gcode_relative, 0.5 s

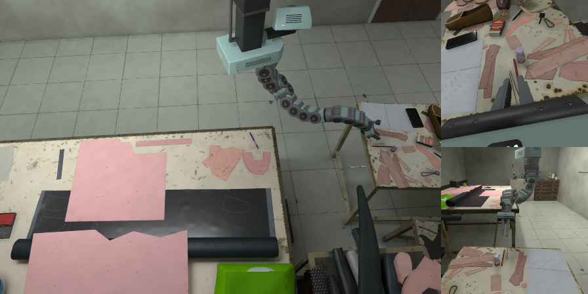R 727 -472 115, 67 -27 -70, -37 -93 0, 16. Base. Camera -538 -1180 1797, 16 49 -86, 95 -32 -1

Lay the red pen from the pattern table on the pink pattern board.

G91 G1 X66.9 Y-30.5 Z-53.1 A-1.5 B-3.6 C0.5 S15.8
